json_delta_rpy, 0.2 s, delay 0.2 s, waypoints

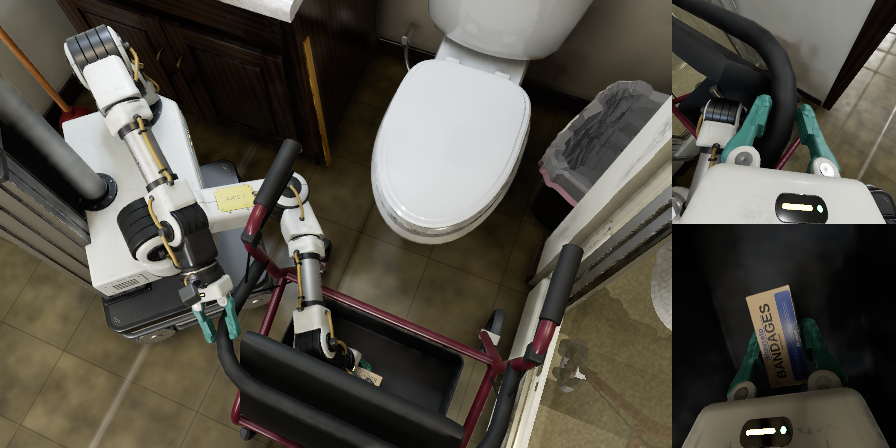R 347 -544 466, 34 -32 -88, -69 -72 0, 34. L 143 -426 741, -1 -85 -53, -91 23 -34, 27. Camera 298 -684 1687, 9 37 -93, 94 -33 -4

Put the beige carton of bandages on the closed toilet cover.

{"right": {"position": {"x": 12.6, "y": 6.0, "z": 60.0}, "rotation": {"roll": -0.2, "pitch": 0.1, "yaw": -0.2}, "grip": 0.44}, "left": {"position": {"x": 2.7, "y": 0.0, "z": -0.3}, "rotation": {"roll": -0.2, "pitch": 0.2, "yaw": 0.3}, "grip": 0.00}}
